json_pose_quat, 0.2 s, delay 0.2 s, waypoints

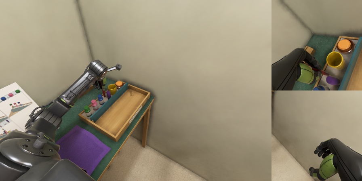R 386 -380 196, -1 -2 -100, 97 24 -1, 42, tips 15 18 124, 21 75 125, 4 75 125, -12 76 122, -28 78 109. L 487 504 119, -1 0 -100, -55 -83 0, 2, tips 15 -36 124, 21 -52 125, 4 -54 126, -13 -48 121, -28 -50 109. Base. Head 30 42. Camera 94 42 609, 64 37 -67, 50 -87 0
{"right": {"position": [0.386, -0.380, 0.196], "rotation": [0.005, 0.618, 0.786, -0.011], "gripper": 0.042, "thumb": [0.015, 0.018, 0.124], "index": [0.021, 0.075, 0.125], "middle": [0.004, 0.075, 0.125], "ring": [-0.012, 0.076, 0.122], "little": [-0.028, 0.078, 0.109]}, "left": {"position": [0.487, 0.504, 0.119], "rotation": [0.001, -0.957, 0.289, 0.004], "gripper": 0.002, "thumb": [0.015, -0.036, 0.124], "index": [0.021, -0.052, 0.125], "middle": [0.004, -0.054, 0.126], "ring": [-0.013, -0.048, 0.121], "little": [-0.028, -0.050, 0.109]}, "base": [0.000, 0.000, 0.000], "head": [0.525, 0.734]}

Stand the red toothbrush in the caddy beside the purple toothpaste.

{"right": {"position": [0.385, -0.380, 0.196], "rotation": [0.004, 0.618, 0.786, -0.012], "thumb": [0.015, 0.017, 0.124], "middle": [0.004, 0.076, 0.125], "little": [-0.028, 0.077, 0.109]}, "left": {"position": [0.487, 0.504, 0.109], "rotation": [0.000, -0.957, 0.290, -0.004], "gripper": 0.000, "thumb": [0.013, -0.042, 0.123], "index": [0.021, -0.050, 0.124], "middle": [0.004, -0.047, 0.123], "ring": [-0.013, -0.049, 0.121], "little": [-0.028, -0.051, 0.109]}, "head": [0.524, 0.734]}
